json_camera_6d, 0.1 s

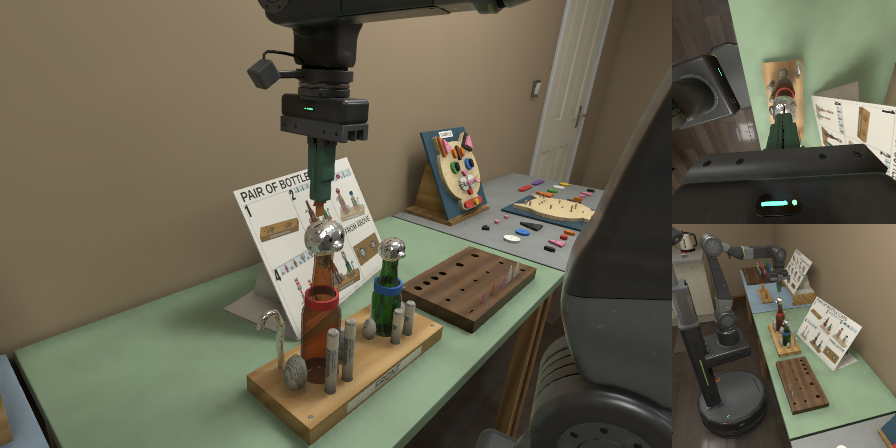R -21 -44 550, -5 94 34, -73 -27 63, 0. Base. Camera 483, 5 -94 -35
{"arm": {"position": [-0.021, -0.044, 0.550], "rotation": [-0.686, 0.220, -0.694, -0.726, -0.270, 0.632], "gripper": 0.000}, "base": [0.000, 0.000, 0.000]}

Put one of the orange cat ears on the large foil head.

{"arm": {"position": [-0.021, -0.041, 0.551], "rotation": [-0.685, 0.215, -0.696, -0.727, -0.272, 0.631], "gripper": 0.000}, "base": [0.000, 0.000, 0.000]}
